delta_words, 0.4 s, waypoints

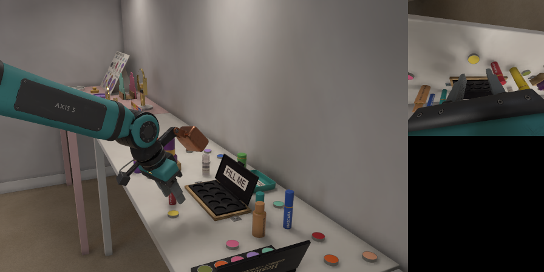R -81 432 871, 33 89 32, -69 0 72, 46. Camera 492, 0 30 95, 100 0 0

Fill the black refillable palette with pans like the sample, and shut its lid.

R left 1 down 5 near 1 tipaway 0
